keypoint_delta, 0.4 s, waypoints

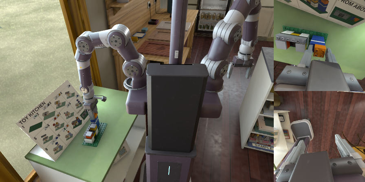R 572 640 963, 0 100 0, 99 0 -12, 94. L -318 839 882, 0 100 0, 22 0 97, 41. Base. Camera 945, -3 60 80, 100 5 0

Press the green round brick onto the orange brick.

R500500500 L501483500497499501498500501 B500500500
